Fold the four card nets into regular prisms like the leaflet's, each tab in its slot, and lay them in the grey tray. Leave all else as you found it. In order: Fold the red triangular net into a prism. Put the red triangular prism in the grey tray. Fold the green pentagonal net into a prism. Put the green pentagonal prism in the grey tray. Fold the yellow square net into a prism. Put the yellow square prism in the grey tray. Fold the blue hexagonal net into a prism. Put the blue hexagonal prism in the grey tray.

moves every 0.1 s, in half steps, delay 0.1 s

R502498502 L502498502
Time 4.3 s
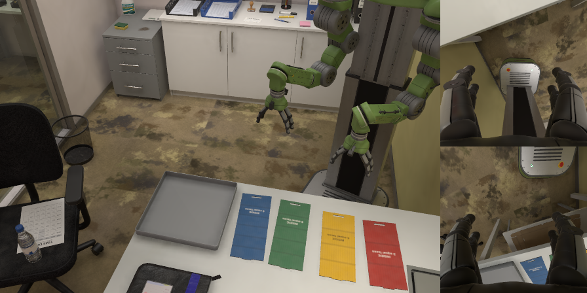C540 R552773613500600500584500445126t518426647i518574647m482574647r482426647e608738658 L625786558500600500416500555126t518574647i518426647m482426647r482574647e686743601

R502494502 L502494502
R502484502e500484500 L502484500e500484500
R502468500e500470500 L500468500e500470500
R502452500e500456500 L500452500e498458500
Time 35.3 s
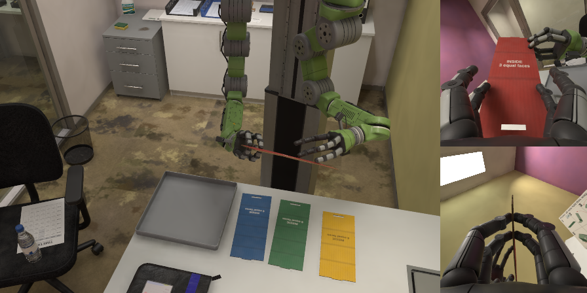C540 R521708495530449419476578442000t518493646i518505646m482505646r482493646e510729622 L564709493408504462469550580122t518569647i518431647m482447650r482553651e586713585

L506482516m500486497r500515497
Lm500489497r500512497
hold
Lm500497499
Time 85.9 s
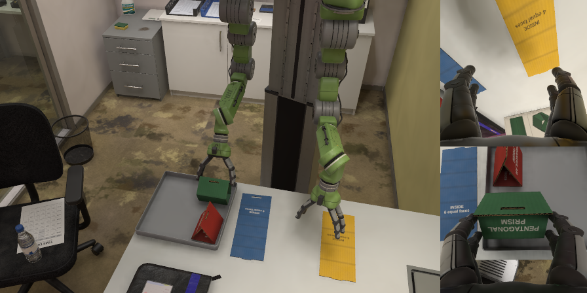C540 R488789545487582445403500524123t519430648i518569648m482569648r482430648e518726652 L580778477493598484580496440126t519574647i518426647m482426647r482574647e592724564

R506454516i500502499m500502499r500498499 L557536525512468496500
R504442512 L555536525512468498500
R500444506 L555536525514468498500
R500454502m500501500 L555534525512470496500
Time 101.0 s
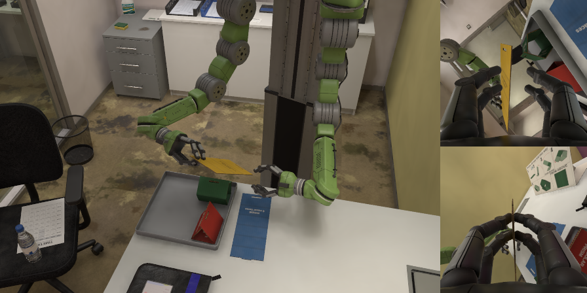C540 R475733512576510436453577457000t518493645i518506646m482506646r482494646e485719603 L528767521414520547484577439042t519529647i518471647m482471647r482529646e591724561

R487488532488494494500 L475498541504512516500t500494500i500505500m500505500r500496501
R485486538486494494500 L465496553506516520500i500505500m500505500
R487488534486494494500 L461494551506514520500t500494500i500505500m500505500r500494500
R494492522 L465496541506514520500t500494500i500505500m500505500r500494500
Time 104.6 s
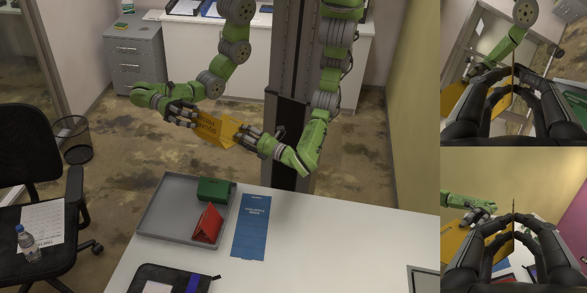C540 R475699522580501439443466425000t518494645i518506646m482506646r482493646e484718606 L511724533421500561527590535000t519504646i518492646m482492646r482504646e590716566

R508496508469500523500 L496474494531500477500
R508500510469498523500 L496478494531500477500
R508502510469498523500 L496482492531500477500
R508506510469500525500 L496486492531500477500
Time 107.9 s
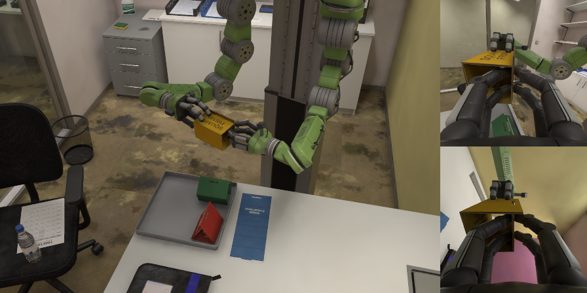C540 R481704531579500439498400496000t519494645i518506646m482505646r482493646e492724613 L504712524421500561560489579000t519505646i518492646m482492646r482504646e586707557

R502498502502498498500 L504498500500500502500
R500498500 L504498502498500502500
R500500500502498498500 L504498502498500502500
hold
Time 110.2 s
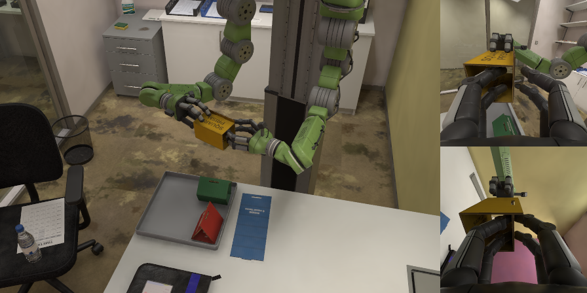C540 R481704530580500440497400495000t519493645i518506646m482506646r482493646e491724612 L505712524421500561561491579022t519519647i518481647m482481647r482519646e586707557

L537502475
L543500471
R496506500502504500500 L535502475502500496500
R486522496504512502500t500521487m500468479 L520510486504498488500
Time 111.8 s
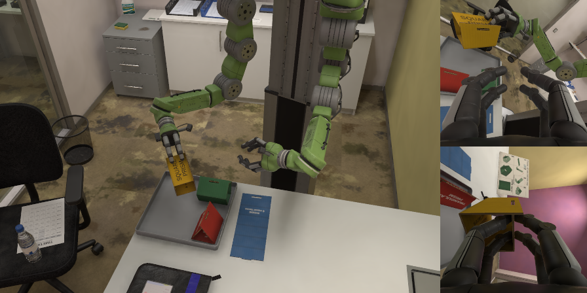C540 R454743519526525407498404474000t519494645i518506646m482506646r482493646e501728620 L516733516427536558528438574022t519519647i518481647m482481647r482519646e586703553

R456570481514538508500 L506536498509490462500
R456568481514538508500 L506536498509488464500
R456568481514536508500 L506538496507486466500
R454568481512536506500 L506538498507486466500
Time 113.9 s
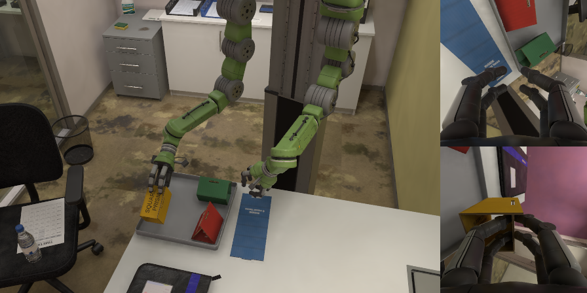C540 R435770510478540411490409461000t519494645i518506646m482506646r482493646e503730619 L521767512464586537434449555022t519519647i518481647m482481647r482519646e583704555

R500548498t500511495i500483492m500483492r500518491 Lt500516500i500484500m500484500r500516500
R500556498500502502500t500509496i500486493m500485493r500515493 Lt500518500i500481500m500481500r500518500
R504552506500502502500t500508496i500488494m500487494r500513494 Lt500518500i500481500m500481500r500519500
R506540516t500507496i500489495m500488494r500512494 Lt500518500i500481500m500481500r500520500
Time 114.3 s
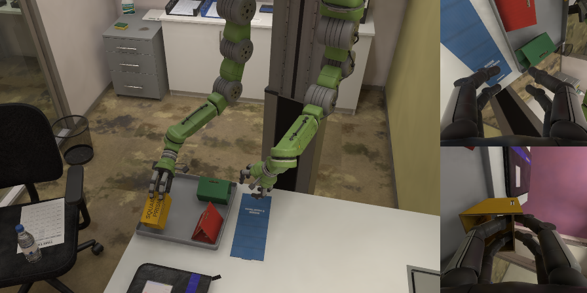C540 R435779510477540411490408461000t518493646i518506646m482507646r482493646e501730617 L521767512464586537434449555052t519534647i518467647m482467647r482533646e583704555

R506526522t500507497i500490496m500489495r500511495 Lt500518500i500481500m500481500r500520500
R507520524t500506497i500491496m500490495r500511495 Lt500515500i500481500m500481500r500519500
R508516522m500491496r500511495 Lt500517500i500481499m500481499r500519500
R508516520i500492497m500492497r500510496 Lt500516500i500482499m500482499r500517500
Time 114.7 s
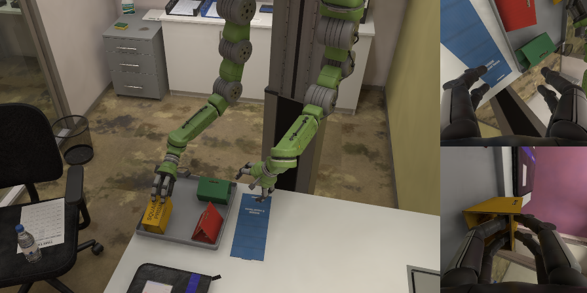C540 R435786513477540411490408461000t518492646i518506646m482507646r482492647e502730618 L521767512464586537434449555097t519557647i518444647m482444647r482557647e583704555

R506518520t500506497i500493497 Lt500510500
R506518518 Lt500506500
R504514516m500493497 Lt500505499
R504510512 Lt500502500
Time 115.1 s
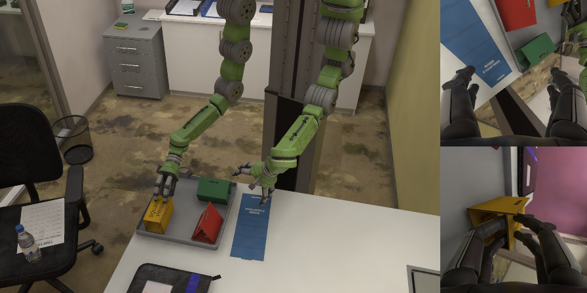C540 R437790517476540411490408461000t518491646i518506646m482507646r482492647e503731620 L521767512464586537434449555126t519572647i518426646m482426646r482574647e583704555

R504506508i500494498
Lt500499500
hold
hold
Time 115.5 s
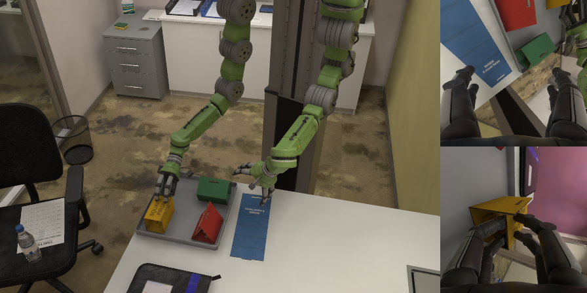C540 R437791519476540411490408461000t518491646i518507646m482507646r482491647e503731620 L521767512464586537434449555126t519574647i518426646m482426646r482574647e583704555

Rt500503499i500497499m500497499r500506498 L502508500498494494500
Rt500499500i500499500m500499500r500501500 L504518500496488488500
Ri500501500m500501500r500499500 L506528500492484484500
Rt500498500i500502500m500502500r500498500 L506534498490480480500e502514514
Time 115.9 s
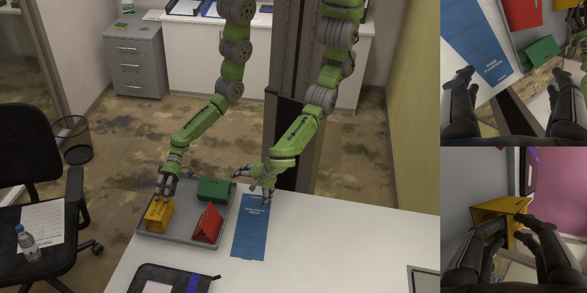C540 R437791519476540411490408461001t518490647i518507646m482507647r482491648e503731620 L522769512467588534428453552126t519574646i518426646m482426646r482574647e583705556

Rt500498500i500502500m500502500e500502500 L506540498488478478500e500518514
Rt500497500i500503500m500503500r500497500 L506540498486478478500
Rt500492500i500510500m500510500r500491499 L506538498484478478500
R502500502i500511500 L506540500484476480500
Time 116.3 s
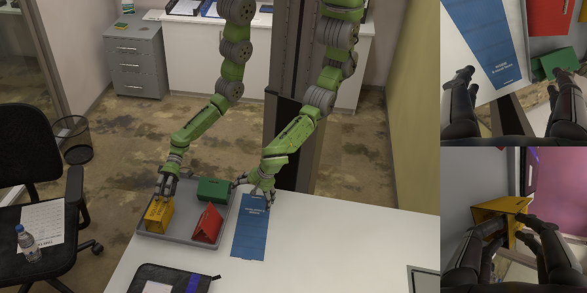C540 R437791519477540412490408461007t518487646i518510646m482510647r482488648e503731620 L523777511477595522415470543126t519574646i518426646m482426646r482574647e583708558

R504498510t500495500i500508500 L506540500484476480500
R506498518i500503500 L506540500484478480500
R507498528r500499500 L504538498484478480500
R509498536 L506540500484478482500
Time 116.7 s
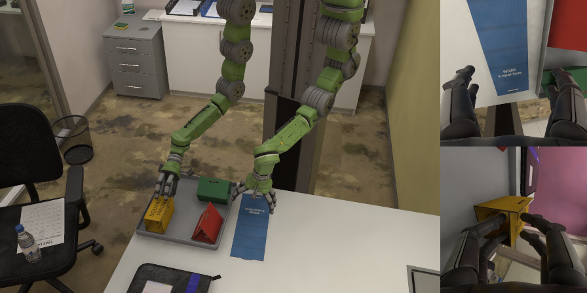C540 R438791521476540412490409461022t518481647i518519646m482519647r482481647e504731621 L524786510489599509406487530126t519574646i518426646m482426646r482574647e582709560

R511494540 L504532498486480484500
R511486538 L504524500490486488500
R509458526 L502512500494492494500
R504432512
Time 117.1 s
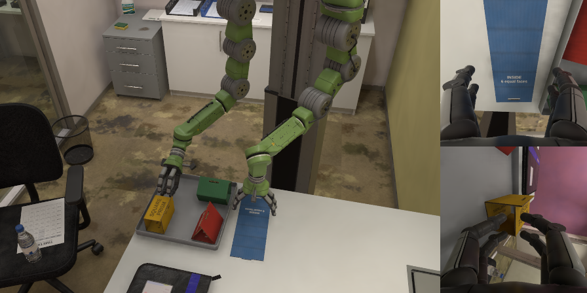C540 R440790529477541412490409461022t518481647i518519646m482519647r482481647e509732626 L525793509500600501402499519126t519574646i518426646m482426646r482574647e580711560

R502428504
R502444500
R502468500
hold
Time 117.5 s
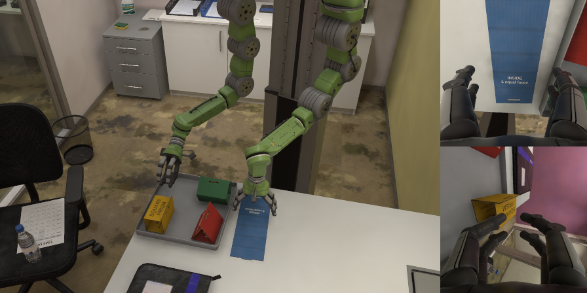C540 R440777529476540412490409461022t518481647i518519646m482519647r482481647e514731629 L525793509500600500402500518126t519574646i518426646m482426646r482574647e580711560

hold
hold
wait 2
L504500502
hold
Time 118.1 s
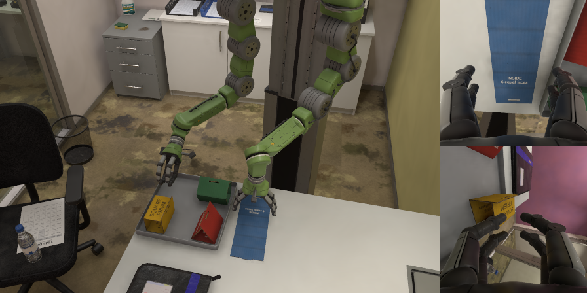C540 R440776529476540412490408461022t518481647i518519646m482519647r482481647e514731629 L525793509500600500402500518126t519574646i518426646m482426646r482574647e580711560

hold
hold
L500514496t500498501i500503501m500503501r500498501
L498530492t500493502i500511503m500510503r500490503
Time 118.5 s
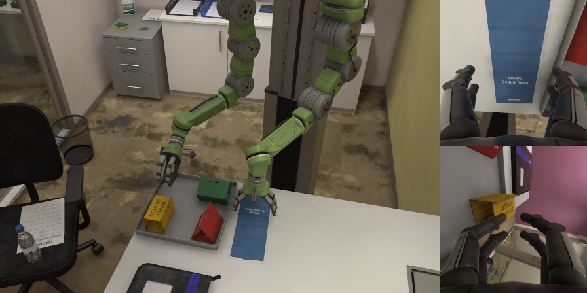C540 R440776529477540412490408461022t518481647i518519646m482519647r482481647e514731629 L525793509500600500402500518126t519574646i518426646m482426646r482574647e580711560

L498548490t500498501i500503501m500503501r500498501
L496552488t500494502i500509503m500509503r500491503
L498548494t500502499i500497499m500497499r500503498
L500536498t500499500i500503500m500502500r500498500
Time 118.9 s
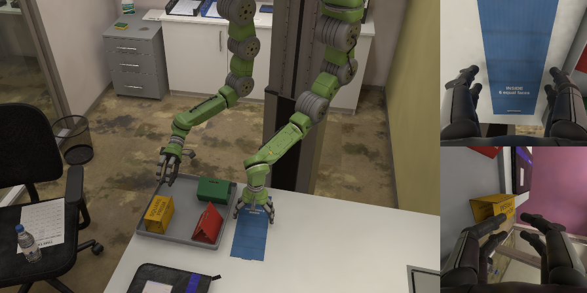C540 R440776529476540412490409461022t518481647i518519646m482519647r482481647e514731629 L524803507500600501402500518120t519569648i518433649m482433649r482567649e577713557

L502526502t500495501i500509502m500509502r500493502
L502516500498500500500t500501499i500496498m500497498r500503498
Li500494498
Lt500505498i500492497m500492497r500506497
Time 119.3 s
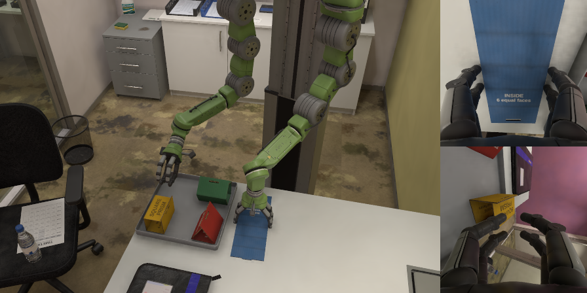C540 R440776530476540412490408461022t518481647i518519646m482519647r482481647e514731629 L524807506500600500402500518118t519568648i518434649m482434649r482567648e576715556

L502504502i500494498m500494498r500504498
hold
Li500497499r500502499
hold
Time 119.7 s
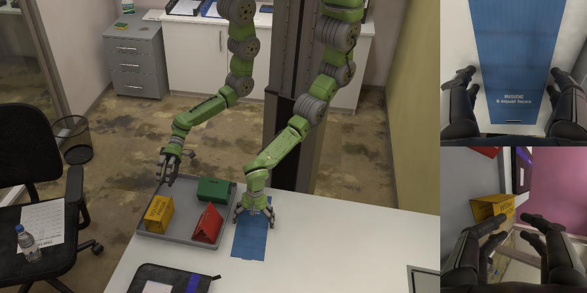C540 R440776529477540412490408461022t518481647i518519646m482519647r482481647e514731629 L524808507500600500402500518126t519572646i518427646m482427646r482572646e576715556

hold
L502498502t500494500i500507500m500506500r500493500
Lt500488500i500513501m500512500r500487501
L502496502t500488500i500514501m500513501r500486501
Lt500491500i500513500m500513500r500487500
Lt500499502i500508502m500508502r500492502
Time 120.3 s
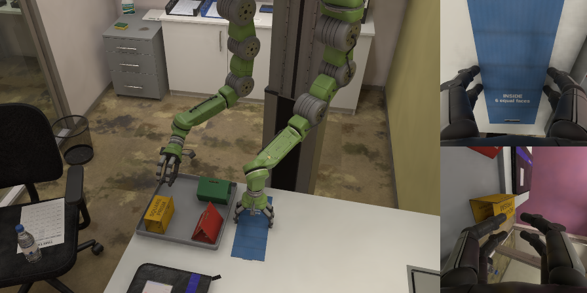C540 R440776529477540412490408461022t518481647i518519646m482519647r482481647e514731629 L524807507500600500402500518111t519563646i518436646m482436646r482563646e576715556

L502500502t500497502i500511502m500512502r500488502
L502500502t500495502i500512502m500513502r500488502
Lt500493500i500513501m500513501r500487501
Lt500493500i500514500m500514500r500485500
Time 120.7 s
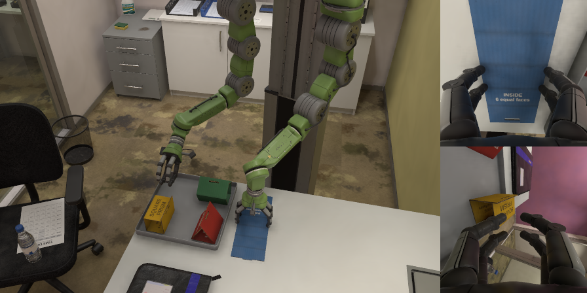C540 R440776529477540412490408461022t518481647i518519646m482519647r482481647e514731629 L524807507500600500402500518100t519559648i518444648m482444647r482556647e576715556

L502500502t500493500i500515500m500515500r500483500
Li500516501m500516501r500481501
Lt500492501i500517501m500517501r500479501
Lt500491501i500519501m500519501r500477501
Lt500490501i500520500m500520500r500476500
R502496500500500498500t500497500i500503500m500503500r500497500 Lt500489501i500522500m500522500r500474500
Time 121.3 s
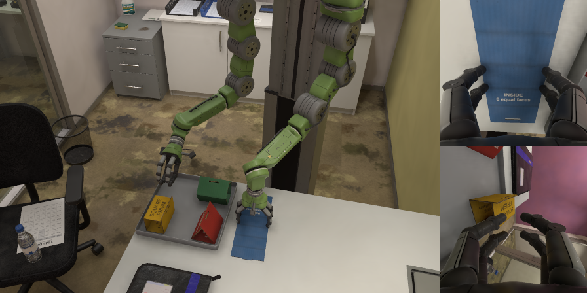C540 R440776529477540412490408461022t518481647i518519646m482519647r482481647e514731629 L524807507500600500402500518095t519556648i518445648m482445647r482558647e576715556

R506482494502500492500t500491500i500508500m500508500r500492500 L502494500t500488501i500524500m500524500r500473500
R510466486504502484500t500486500i500514500m500514500r500486500 L502486500t500487500i500525499m500525499r500471499
R515448476509502474500t500483500i500517500m500517500r500483500 L500470500t500486500i500527499m500527499r500470499
R517434472511502466500t500483500i500519500m500519500r500481500 L500458500t500485500i500528499m500528499r500468499
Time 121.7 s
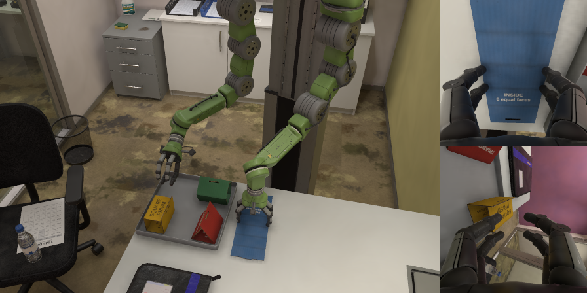C540 R441772527479544413483410459042t518470647i518528647m482528647r482472647e514731629 L524805507500600500402500518095t519556648i518445648m482445647r482558647e576714556

R519426470511502464500t500482500i500519500m500519500r500481500 L500448500500500502500t500484501i500530499m500530499r500466499
R519428470513504464500t500482500i500519500m500519500r500481500 L500442500502502506500t500482500i500532498m500532498r500465498
R519428470513504462500t500482500i500519500m500519500r500481500 L498434496502504512500t500481500i500533498m500533498r500463498
R517428470511502462500t500484500i500519500m500519500r500481500 L494426492504508518500t500480500i500535497m500535497r500462497
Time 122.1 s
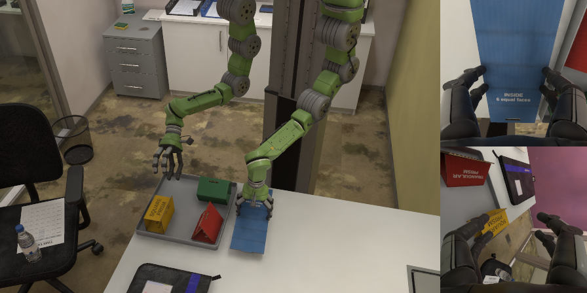C540 R445758521489555417461421452086t518448647i518550647m482550647r482449647e510729626 L524794506497600500402497519095t519556648i518445648m482445647r482558647e579712558

R519428468511502462500t500482499i500519499m500519499r500481499 L490420490503512524500t500479500i500536497m500536497r500460497
R519428468511502462500t500488500i500515499m500515499r500485499 L486418488503514530500t500478499i500538496m500538496r500459496e522492508
R519428468513502462500e451478447 L486418488505514534500t500477500i500539496m500539496r500457496
R519428468513502462500t500496500e447478445 L486418486505514536500
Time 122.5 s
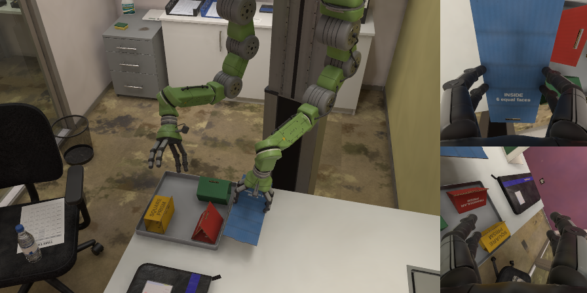C540 R449744515503563422441438448126t518429647i518572646m482572646r482427647e501725618 L521778504479598503406479527095t519556648i518445648m482445647r482558647e583709561

R519430468511502462500t500497500 L486418486505514534500
R519430468511502462500t500498500 L484418486505514534500
R519430470511502462500 L484420486505514534500
R519428470511502462500 L486420486505514536500
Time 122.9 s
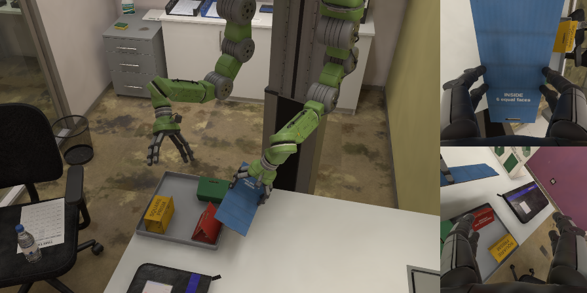C540 R453730508519566427427460445126t518426647i518574646m482574646r482426647e491720607 L517761501456589509417456535095t519556648i518445648m482445647r482558647e586706561

R519428470511502464500 L486418486505514536500
R519430470513502464500 L486418486505514536500
R519430470513502462500 L486420486505514534500
R519430470511502462500 L484420486505516534500
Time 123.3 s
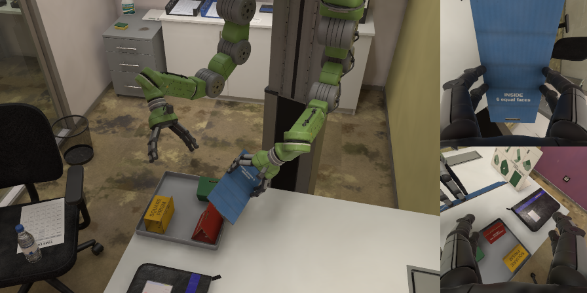C540 R457716502535565433418486444126t518426647i518574646m482574646r482426647e483710597 L513744498436575517435436541095t519556648i518445648m482445647r482558647e586703558

R519430470511502464500 L484420486505516534500
R519432470511502464500 L484418486503514536500
R519430470511502464500 L484420488503514536500
R519430472511502462500 L484420488505514536500
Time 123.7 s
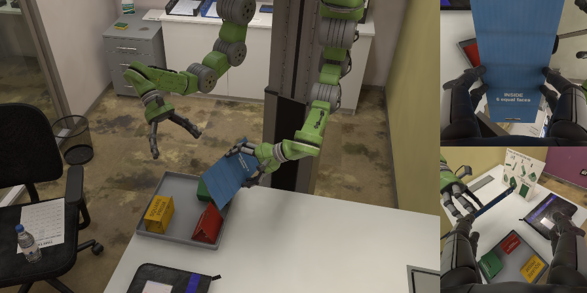C540 R461702496550559437417512445126t518426647i518574646m482574646r482426647e477699588 L509727495422557526457421544095t519556648i518445648m482445647r482558647e585700552

R519430472511504462500 L484420488505514534500
R519432470511504464500 L484420486505514534500
R519432470511504464500e479456468 L484420486505514536500
R519432470511502464500e481460468 L484420486505514536500
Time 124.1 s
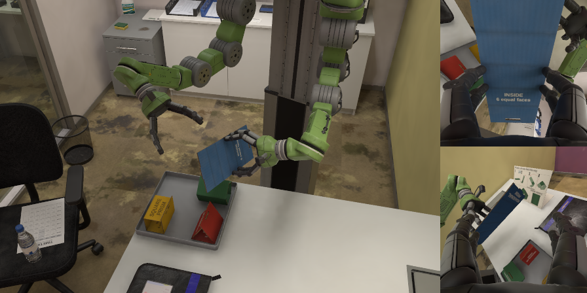C540 R465687489563550441423538449126t518426647i518574646m482574646r482426647e472688582 L506710492414536536482412545095t519556648i518445648m482445647r482558647e584696544

R521432472511502464500 L482420488503514536500
R521430472509504464500 L482420488503514536500
R519432472511504462500 L482420488503514536500
R519432472511504462500 L482420488505514534500
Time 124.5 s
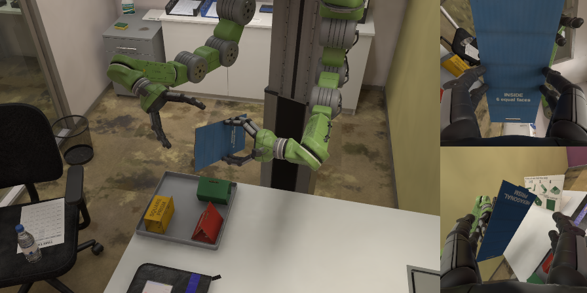C540 R469673483573537443435560455126t518426647i518574646m482574646r482426647e469680576 L502693489412512546510410543095t519556648i518445648m482445647r482558647e581693535

R521432472511504464500 L482420488505514534500
R521434474509504466500 L482422490503514534500
R516442478507502470500 L484434492503510530500
R512458484507502476500 L488450494504508522500
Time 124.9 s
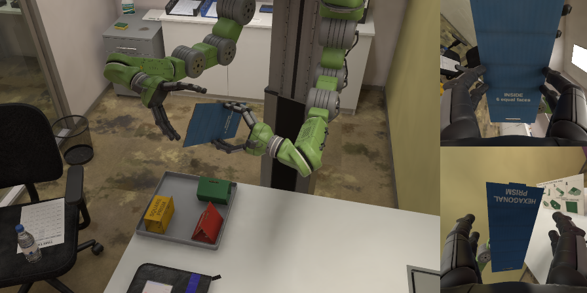C540 R473659477580522444451578461126t518426647i518574646m482574646r482426647e468672571 L498676486417491555535415538095t519556648i518445648m482445647r482558647e577688526

R508476494 L496470498502504512500
hold
hold
hold
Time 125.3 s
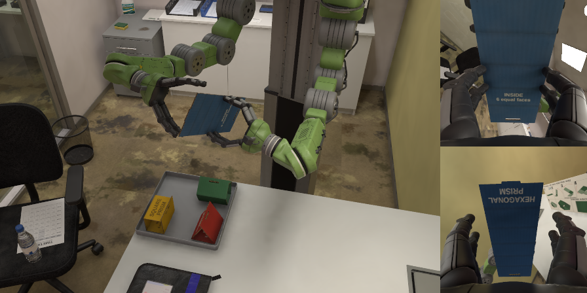C540 R474655475581517444457583464126t518426647i518574646m482574646r482426647e468669569 L497671485419484557542417536095t519556648i518445648m482445647r482558647e575686523

L500500504
hold
R500500502500500498500
hold
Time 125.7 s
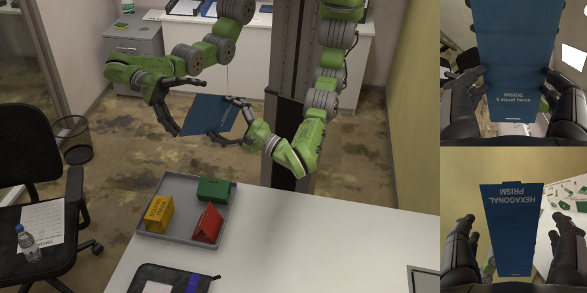C540 R474655475581517444457583464126t518426647i518574646m482574646r482426647e468670569 L497671485419484556542417536095t519556648i518445648m482445647r482558647e575686523

R502498504500500500500
L502498504500500502500
hold
hold
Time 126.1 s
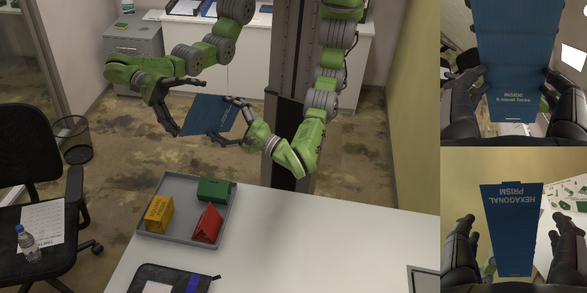C540 R474655475581517444458583464126t518426647i518574646m482574646r482426647e468670569 L497671485419483556543417536095t519556648i518445648m482445647r482558647e575686523

R502498504
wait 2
R512498500
R524498495500500502500
R532498487
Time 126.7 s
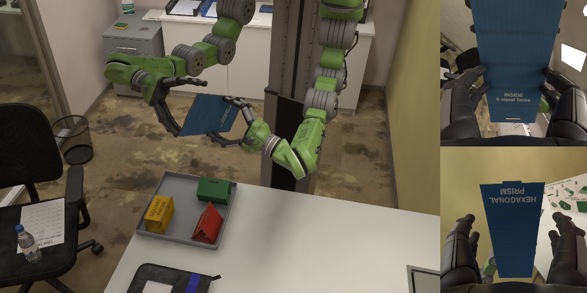C540 R476655475581517444458583464126t518426647i518574646m482574646r482426647e468670569 L497671485419483556543417536095t519556648i518445648m482445647r482558647e575687523

R534500485500502502500
R530500487 L502498502
R522502490
R514500492
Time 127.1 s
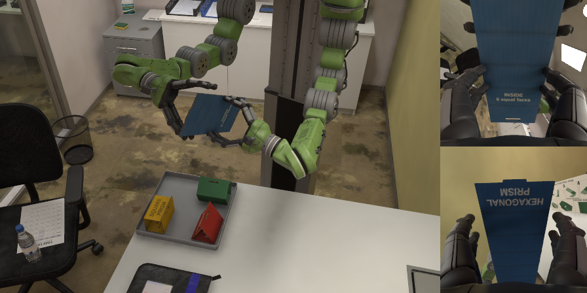C540 R482655471580518443456582464126t518426647i518574646m482574646r482426647e471671568 L497671485419483556543417536095t519556648i518445648m482445647r482558647e575687523

R510502496
R506500500
hold
hold
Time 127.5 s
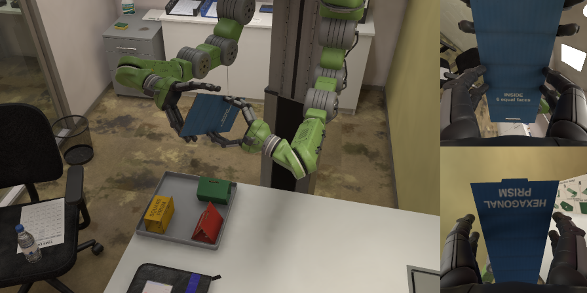C540 R484656470580518443456583464126t518426647i518574646m482574646r482426647e472671567 L497671485419483556543417536095t519556648i518445648m482445647r482558647e575686523

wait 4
R498498504
hold
hold
R502500502
hold
Rt500503500i500496500m500496500r500503500
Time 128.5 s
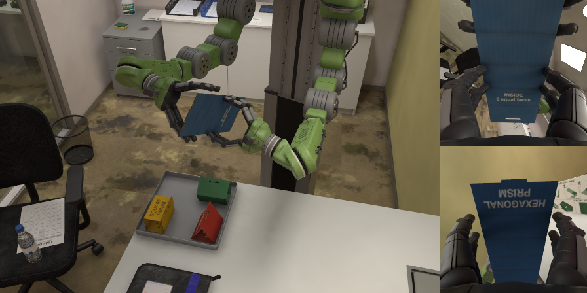C540 R483656470580518443456583464126t518426647i518574646m482574646r482426647e472671567 L497671485419483556543417536095t519556648i518445648m482445647r482558647e575686523

R498500504t500509500i500490500m500491500r500509500
R496500502498500500500t500512500i500487500m500488500r500512500
R496500502t500511500i500488500m500488500r500511500
Rt500505500i500498500m500499500r500501500
Rt500507503i500483504m500484504r500516504
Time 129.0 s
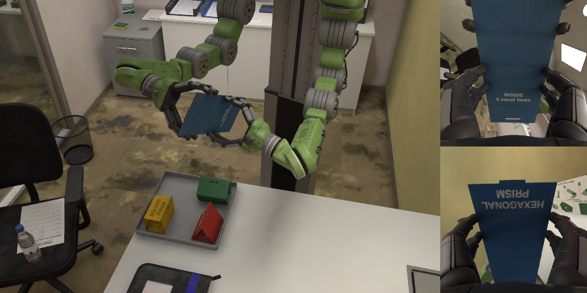C540 R483656470580517443456582464116t518434646i518566645m482566646r482434646e472671567 L497671485419483556543417536095t519556648i518445648m482445647r482558647e575686523

Rt500518505i500467504m500468504r500533504
Rt500527504i500454501m500455501r500545501
Rt500528503i500456500m500457500
hold
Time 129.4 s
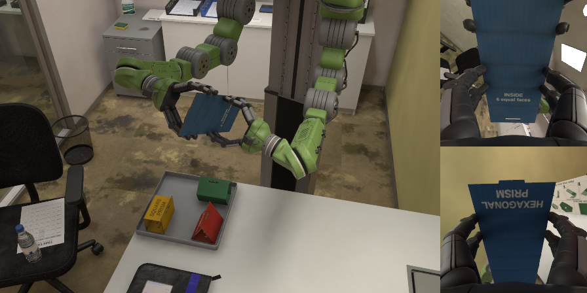C540 R482656470580517443456582464114t518434648i518564647m482564647r482434647e472671567 L497671485419483556543417537095t519556648i518445648m482445647r482558647e575686523

Rm500458500
hold
L504500502t500484501i500528499m500529499r500468499
Lt500498500i500507501m500507501r500489501
L506500500t500508499i500493500m500493500r500504500
L506500500t500509499i500490499m500490499r500507500
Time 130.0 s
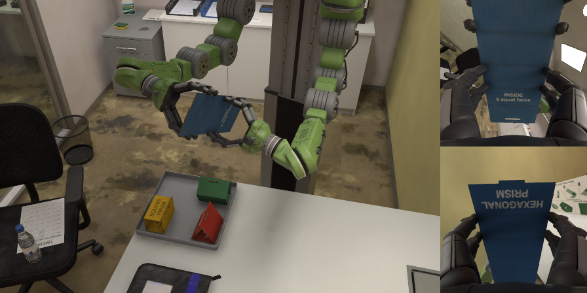C540 R483656470580517443456582464113t518434648i518564647m482564647r482435647e472671567 L497671485419483556543417537095t519556648i518445648m482445647r482558647e575686523

L508500498t500509498i500489498m500489498r500508499
L508500498t500503499i500494499m500494499r500505499
L514500494i500499500m500499500
L520502490t500499500
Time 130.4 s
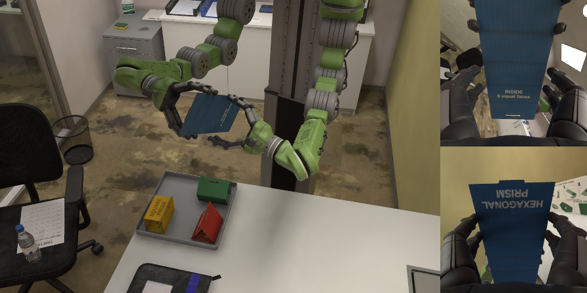C540 R482656470580517443456582464113t518434648i518564647m482564647r482435647e472671567 L499672484419483556543417536114t519565646i518435647m482435646r482565647e575686522

L516500492i500501500m500501500r500499500
hold
hold
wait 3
L500498504
